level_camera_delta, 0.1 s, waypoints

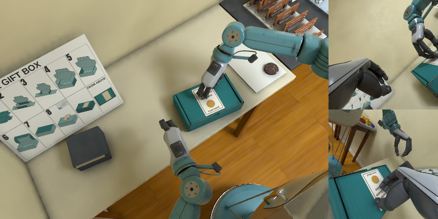R 113 821 442, 0 100 0, -68 0 -73, 30, tips 15 24 124, 21 70 125, 4 69 125. L -36 762 272, -29 74 61, 32 67 -67, 16, tips 15 -31 124, 21 -62 125, 4 -62 125. Base. Camera 900, -6 91 41, 100 6 0

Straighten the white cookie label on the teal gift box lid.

R500501503500500500503t497498500i500500500m500503502 L499500501500500500501t500500500i500500500m500500500 B500500500
